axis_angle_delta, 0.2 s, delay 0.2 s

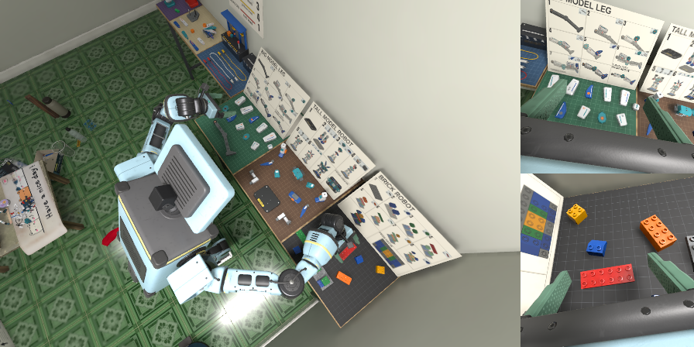R 640 -541 60, 9 -71 -69, -99 -13 1, 110. L 556 301 322, 82 -1 -58, -1 -100 0, 110. Base. Camera 313 -361 1223, 18 30 -94, 81 -58 -4

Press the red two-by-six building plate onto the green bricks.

right position: 1.1 -0.1 -0.3; rotation: 0.02 -0.20 -0.98 2.2
left position: 0.0 0.0 0.0; rotation: -0.53 -0.48 -0.70 0.1
base: 0.0 0.0 0.0
